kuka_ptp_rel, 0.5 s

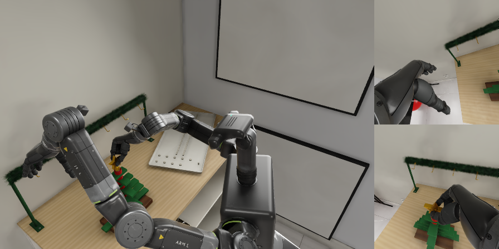R joints 103 26 -60 104 60 -97 105, 536 -24 319, 23 52 -82, 91 -41 0, 1, tips 16 35 125, 16 57 126, 6 45 63, -10 43 56, -22 42 51. L joints 125 15 -47 43 52 -110 18, 594 203 479, 0 0 -100, -100 0 0, 96, tips 15 12 123, 21 -106 124, 4 -106 125, -13 -107 122, -28 -104 102. Torso joints 216. Base. Camera 90 654 1031, 18 -79 -58, -98 -21 -2

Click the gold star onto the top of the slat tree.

R: PTP_REL {A1 -1.37, A2 0.80, A3 -0.33, A4 1.14, A5 -0.81, A6 0.70, A7 0.25}
R: GRIP(0.0)
R: SET_thumb({thumb_x 2.6, thumb_y 14.9, thumb_z -7.8})
R: SET_index({index_x 2.8, index_y -16.6, index_z -8.2})
R: SET_middle({middle_x 0.1, middle_y -0.1, middle_z -0.9})
R: SET_little({little_x 0.6, little_y 0.0, little_z 1.1})
L: PTP_REL {A1 0.06, A2 -0.16, A3 -0.07, A4 -0.43, A5 -0.06, A6 0.19, A7 -0.18}
